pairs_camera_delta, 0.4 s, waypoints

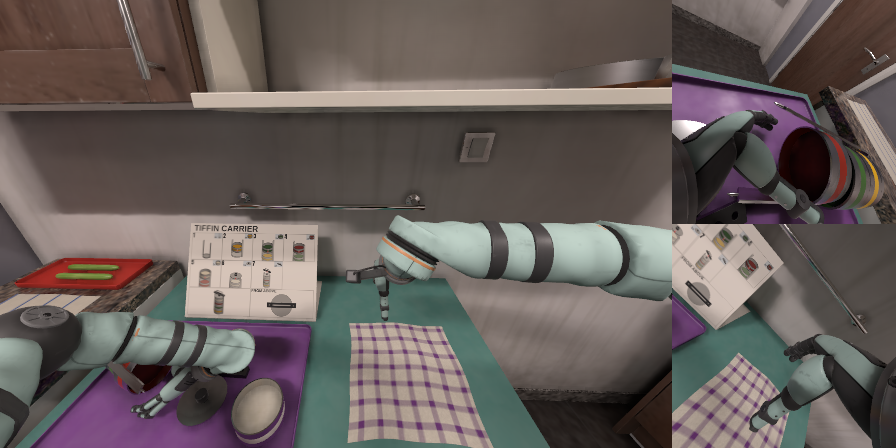R 93 148 461, 1 90 43, 4 -43 90, 81, tips 13 -10 103, 18 89 104, 3 90 105. L -401 334 503, -88 -1 48, 30 -80 52, 81, tips 13 25 95, 18 -103 96, 4 -104 97. Base. Camera 578, -1 -90 -43

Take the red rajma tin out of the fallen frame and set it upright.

R: position x=+0 y=+0 z=+0 rotation rx=+0.0 ry=+0.0 rz=+0.0 | L: position x=-26 y=-1 z=+15 rotation rx=+0.0 ry=-0.5 rz=+0.3 grip=-1 thumb thumb_x=+0 thumb_y=-10 thumb_z=+4 index index_x=+0 index_y=+8 index_z=+3 middle middle_x=+0 middle_y=+5 middle_z=+1 | base forward=+0 left=+0 turn_left=+0.0
